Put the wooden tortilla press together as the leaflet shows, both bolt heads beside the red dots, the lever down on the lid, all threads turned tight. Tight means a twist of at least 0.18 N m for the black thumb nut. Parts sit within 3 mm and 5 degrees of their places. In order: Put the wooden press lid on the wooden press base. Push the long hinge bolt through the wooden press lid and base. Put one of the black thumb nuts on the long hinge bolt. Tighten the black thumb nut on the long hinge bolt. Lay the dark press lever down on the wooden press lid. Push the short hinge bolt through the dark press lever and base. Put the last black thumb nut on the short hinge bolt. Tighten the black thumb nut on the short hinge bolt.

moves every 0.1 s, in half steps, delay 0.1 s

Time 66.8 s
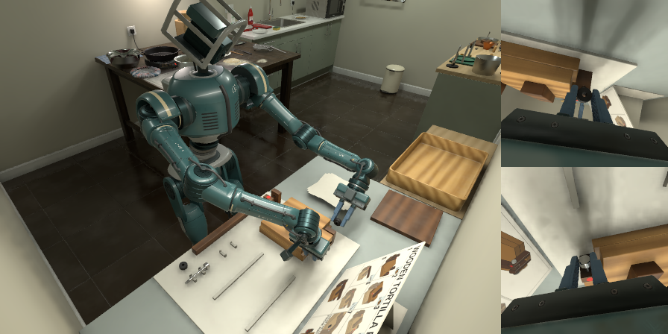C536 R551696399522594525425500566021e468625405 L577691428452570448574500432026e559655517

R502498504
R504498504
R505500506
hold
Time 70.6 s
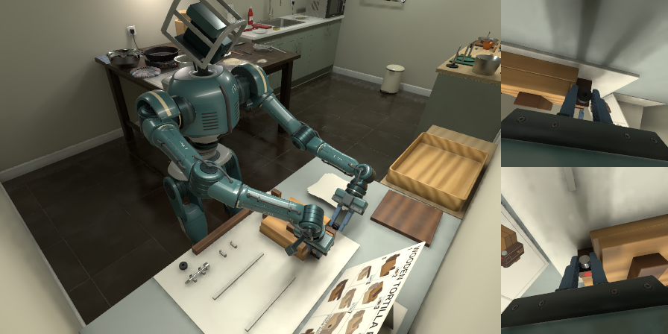C536 R554696403522595524425500566021e471624407 L577697428452571448574501433026e558656516

L498500496
L496500496
L496500496
L496500496
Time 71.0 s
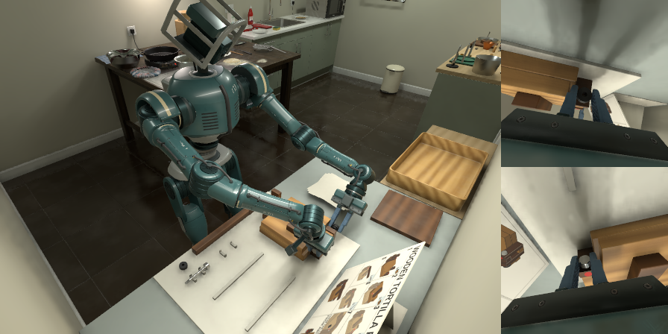C536 R554696403522595524425500566021e471624407 L576697427453571448574501433026e558656516

L495500494
L493500493
hold
hold
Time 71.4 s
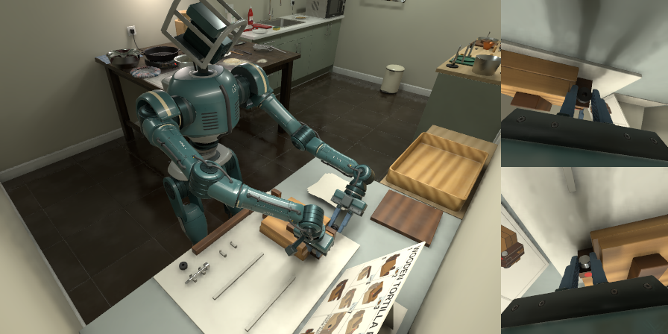C536 R554696403521595524425500566021e471624407 L576697427453572448574501433026e557656516

hold
L498498500
L502496504
L502498504
hold
L500500500
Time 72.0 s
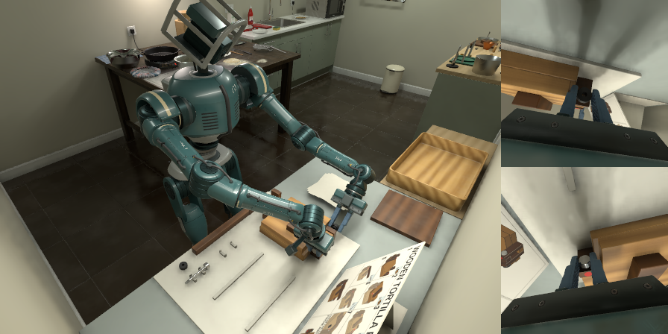C536 R554696403522595524425500566021e471624407 L576697428452571448574501433026e558656516

L498500498
L496500496
L495500494
L493500493
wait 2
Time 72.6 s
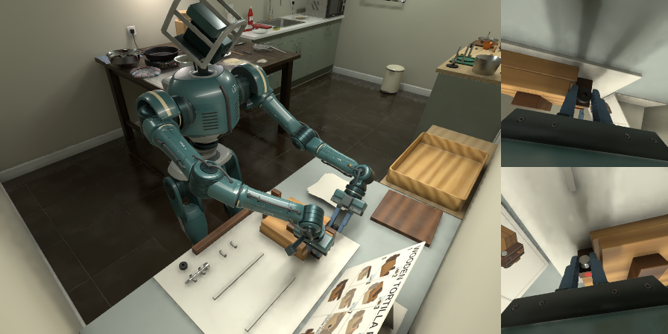C536 R554696403521595524425500566021e471624407 L576697427453572448574501433026e558656516

hold
L500500500
L504502504
hold
hold
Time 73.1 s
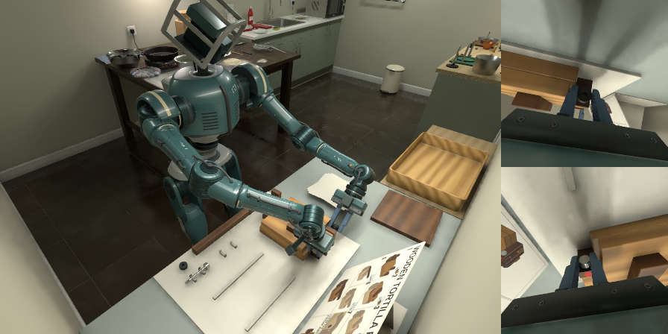C536 R554696403522595524425500566021e472624407 L576698428452571448574501433026e558656516

L498500498
L496500496
L496500496
L495500494
L493500493
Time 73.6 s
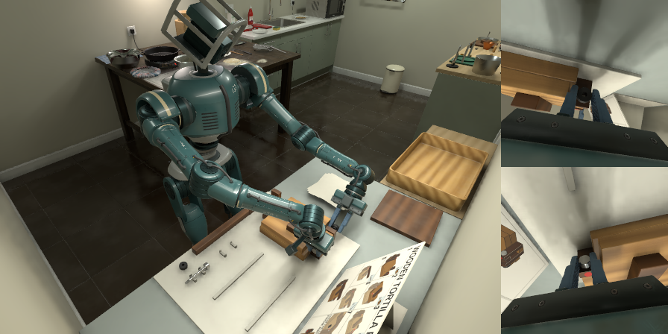C536 R554696403522595524425500566021e472624407 L576698427453571448574501433026e558656516

hold
hold
L500498498
L504496502
L504498504
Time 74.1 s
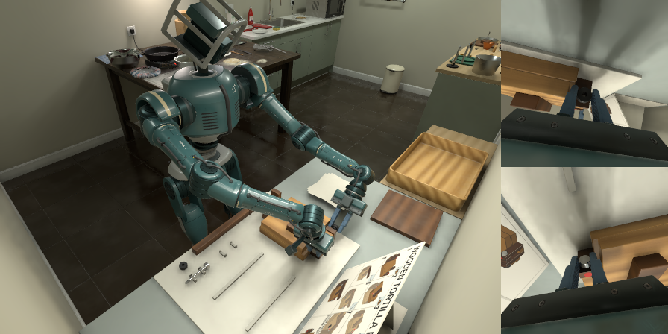C536 R554696403522595524425500566021e471624407 L576698427453571448574501433026e558655516

L502500502
L498500498
L496500496
L496500496
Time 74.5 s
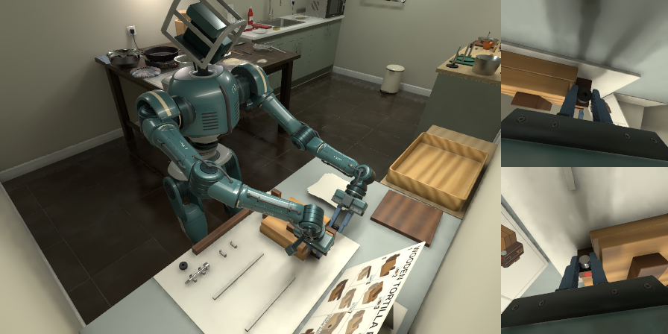C536 R554696403522595524425500566021e471624407 L576697427452571448574501433026e558655516

L496500496
L498500496
L495500494
hold
hold
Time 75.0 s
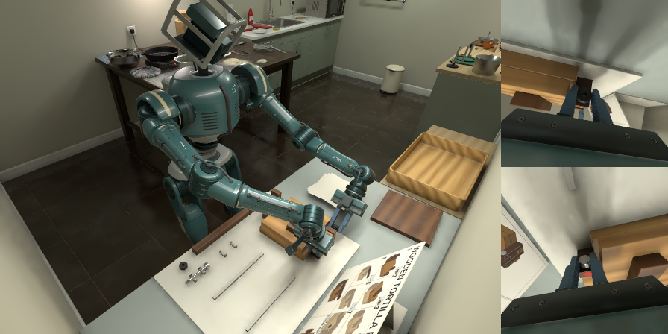C536 R554696403522595524425500566021e472624407 L576697427452571448574501433026e558655515

L500500498
L502500500
hold
L502500502
hold
L500500498
L498500496
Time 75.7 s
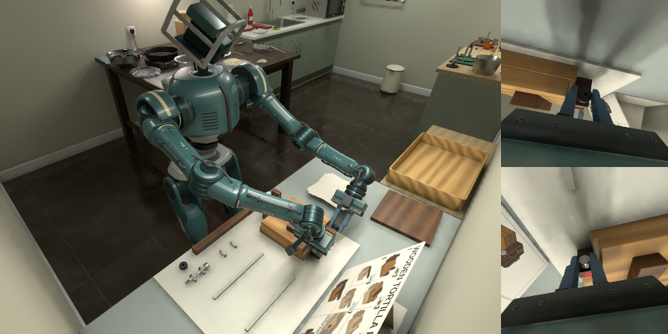C536 R554696403522595524425500566021e471624407 L576697427452571448574501433026e558655515

L496500496
L496500496
L498500496
hold
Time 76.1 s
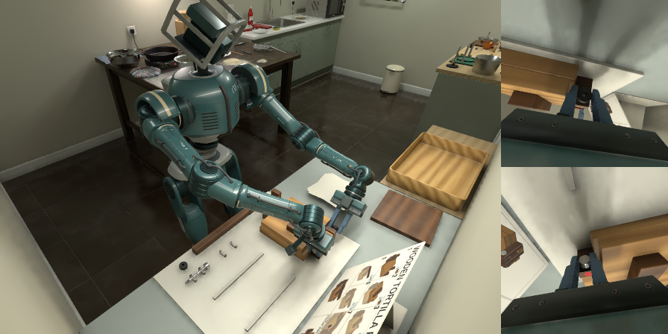C536 R554696403522595524425500566021e471624407 L575697426452571448574501433026e557655515

hold
hold
L498500496
L495500494
L495498494
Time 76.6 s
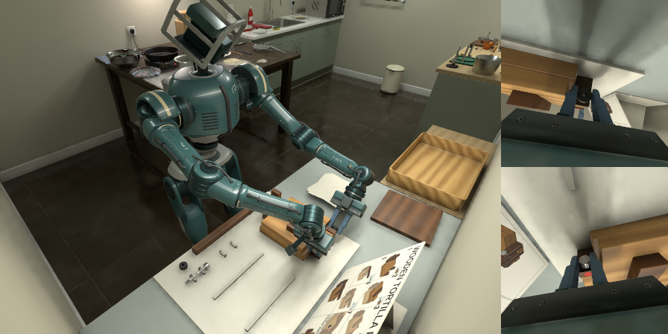C536 R554696403522595524425500566021e472624407 L575697425452571448574501433026e557655514

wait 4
L498498498
hold
hold
L500500498498502502510
hold
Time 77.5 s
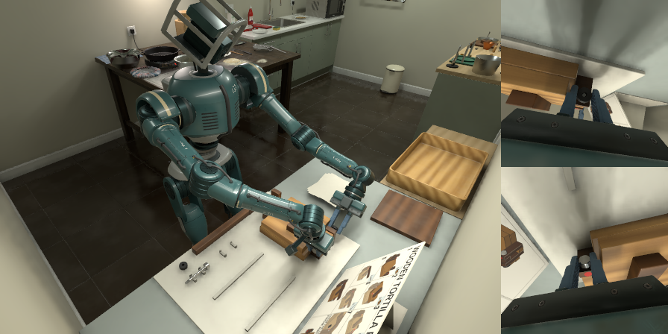C536 R554696403522594524425500566021e471624407 L575697425453571448574501433026e557655515

hold
L496500500500500500500
L498498502
L503492506
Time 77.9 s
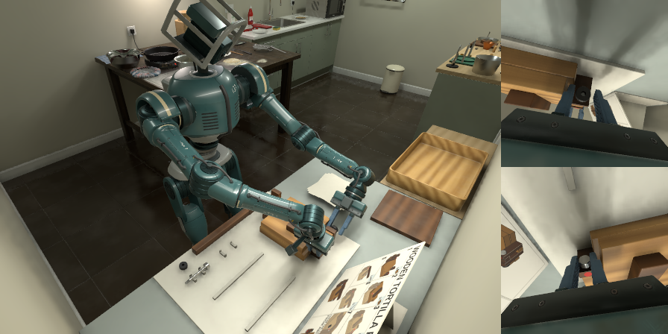C536 R554696403522594524425500566021e472624407 L575697425452571448574501433035e557655514

L507482511
L514470517502502498500
L516464520504506496497e510490503
L512468517507514491500
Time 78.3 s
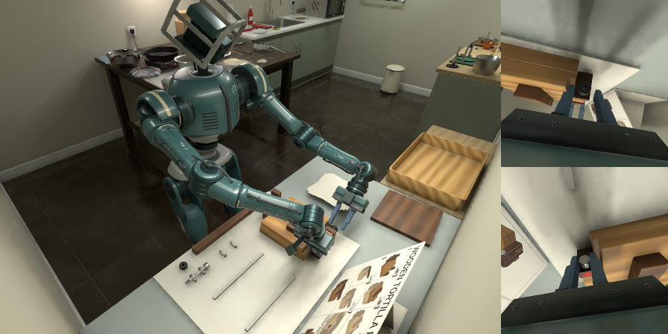C536 R554696403522595524425500566021e472625407 L577693428452572449573500432036e559654516

L505478511510522485496
L501484508514528480500
L501490508514528480497
L501492508512528479500
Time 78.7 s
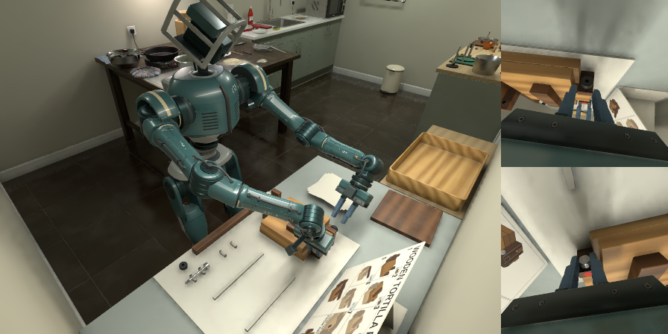C536 R554696403522594524425500566021e472625407 L578688430453581464561499420026e561648512

L503494508512528479496
L503494506510530479500
L503496506509530477497
L505496506507528475500
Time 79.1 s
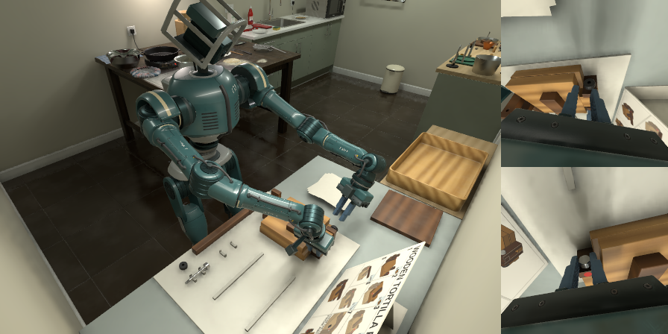C536 R554696403522594525425500566021e472625407 L579686432460590480542498409019e561641507

L505496506505528475497
L505498506503528477500
L504498504503528477497
L506498503503528475500
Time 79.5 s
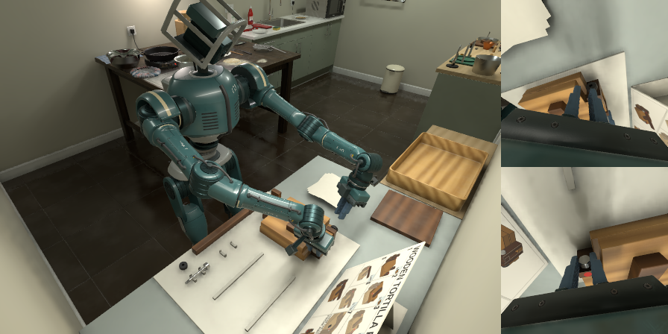C536 R554696403522594525425500566021e472625407 L580686433474596490521496402013e561639505

L504498502501528476497
L506500503499528476500
L506500503497528476500
L506502501495528476500
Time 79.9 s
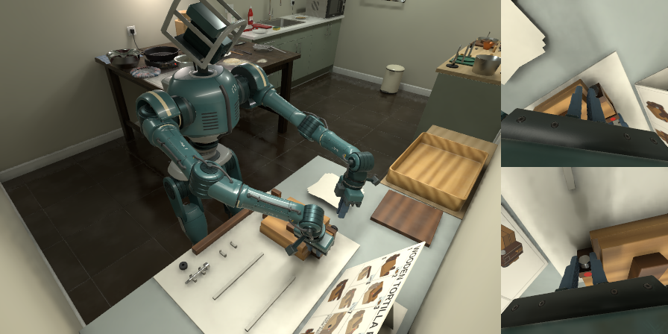C536 R554696403522594525425500566021e472625407 L581685433490599495499495400010e562639506

L504502500495528476496
L504502502495528476500
L506502499493528477495
L506504499491528477500
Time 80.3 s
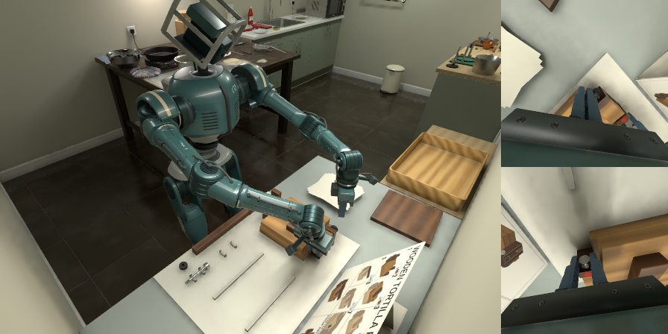C536 R554696403522594525425500566021e472625407 L582685433507599492477494403000e564640510

L504506498490528479500
L504506498490528479500
L504506498490528479500
L504506498488528479500e506520534
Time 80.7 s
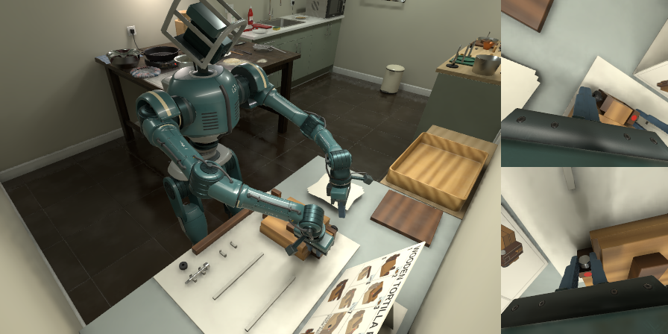C536 R554696403522594525425500566021e472625407 L583687433520596482455493411000e566643516

L504506496486528481500
L504510496484528482500
L504512496484526484500
L502510498488522487500
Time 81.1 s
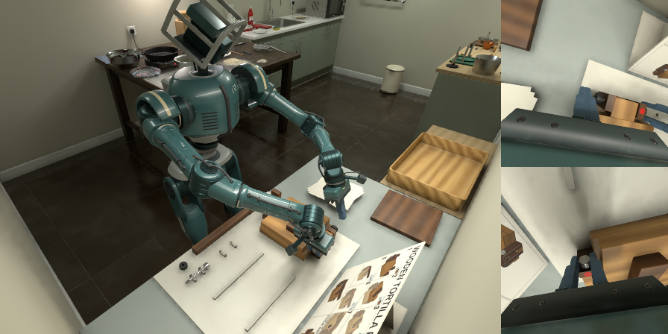C536 R554696403522594525425500566021e472624407 L584688432528590467437492423000e567647523

L500506498493516491500
L500504498495508494500
hold
hold
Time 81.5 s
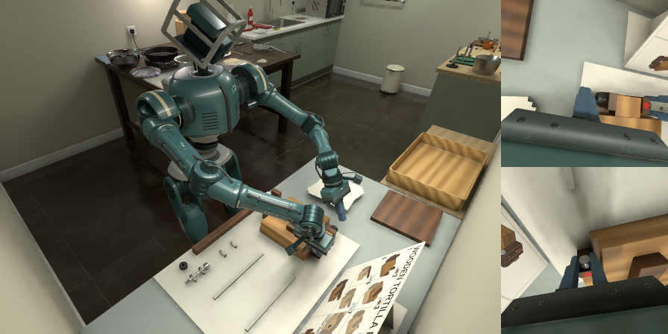C536 R554696403522594525425500566021e472624407 L584690432530587460429492430000e568648528

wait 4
L486506469500498500500
L479518438
L497550436500498500500
L523574457
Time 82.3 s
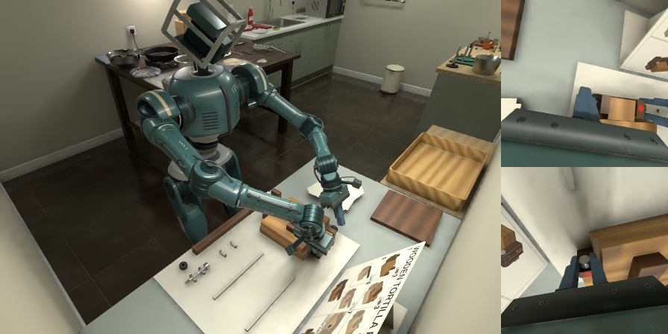C536 R554696403522595524425500566021e472624407 L582692425530587460430492429000e565649522

L518560484
L498520504
L476466523
L464432534
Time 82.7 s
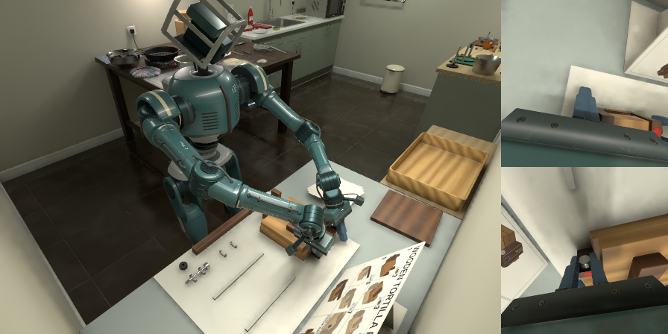C536 R554696403522594525424500566021e472625407 L584701421531587460430492429000e563650518

L476442521
L502480498
L526532477
L533568470
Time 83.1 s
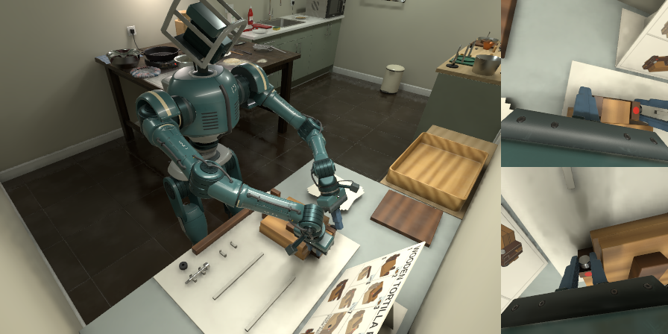C536 R554696403522594525425500566021e472625407 L580692424531587460430492429000e564649520

L518560484
L498520502
L476466523
L465430532
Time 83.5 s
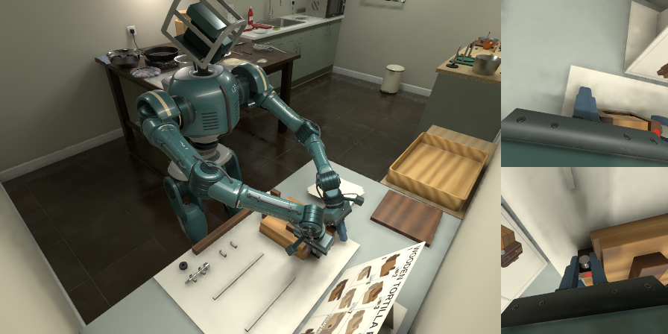C536 R554696403522594525425500566021e472625407 L584702420530587461430492429000e562651517

L478444519
L502482498
L526534477
L535568468
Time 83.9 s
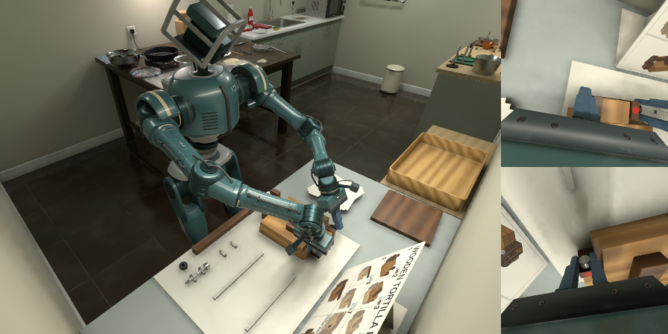C536 R554696403522594525425500566021e472625407 L580692424531587460430492429000e564649520

L520560484
L496522504
L474466523
L465430532
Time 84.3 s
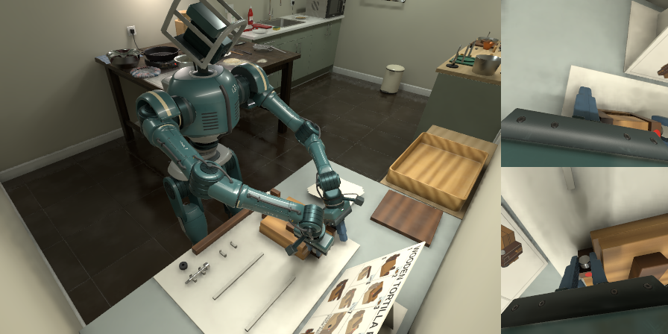C536 R554696403522594525425500566021e472625407 L584702420530587461430492429000e562651517

L478442519
L504480496
L525534475
L535570470
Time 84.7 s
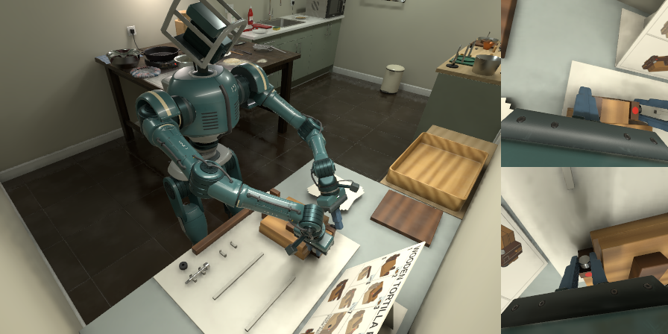C536 R554696403522594525425500566021e472625407 L580692424531587460430492429000e564649520

L520560486
L498520502
L474466521
L465430532
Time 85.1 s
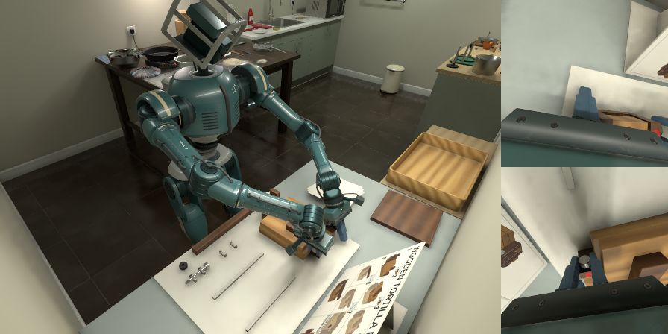C536 R554696403522594525425500566021e472625407 L584702420530587461430492429000e562651517

L480442518
L504482496
L526536477
L533570470
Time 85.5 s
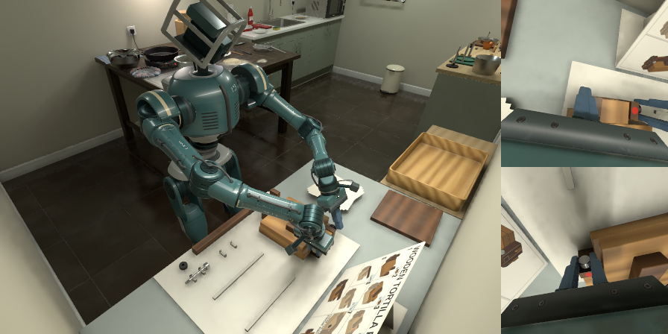C536 R554696403522594525425500566021e472625407 L580692424531587460430492429000e564649520

L520560484
L498520502
L476466523
L468430538
